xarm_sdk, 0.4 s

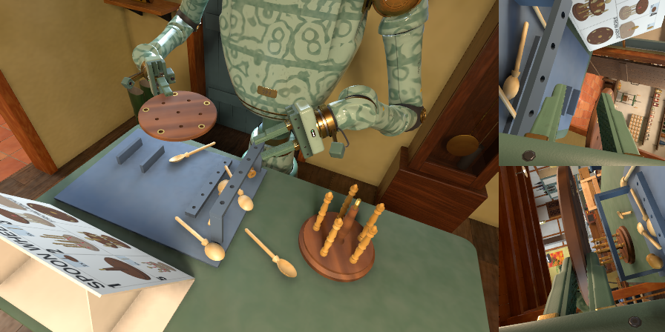R 301 -224 187, 60 79 -7, -7 -4 -100, 12. L 389 85 197, 51 -75 -42, 10 -43 89, 34. Camera 833 224 581, -68 -25 -69, -41 91 6
right.set_servo_cartesian([300.8, -224.0, 187.3, -94.0, 1.7, -37.3])
right.set_gripper_position(91)
left.set_servo_cartesian([389.5, 85.3, 197.3, 115.2, -8.5, 30.5])
left.set_gripper_position(262)

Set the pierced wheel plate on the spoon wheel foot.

right.set_servo_cartesian([293.0, -195.3, 217.2, -90.5, 0.5, -27.8])
right.set_gripper_position(0)
left.set_servo_cartesian([325.7, 33.2, 211.1, 99.8, -2.2, 24.6])
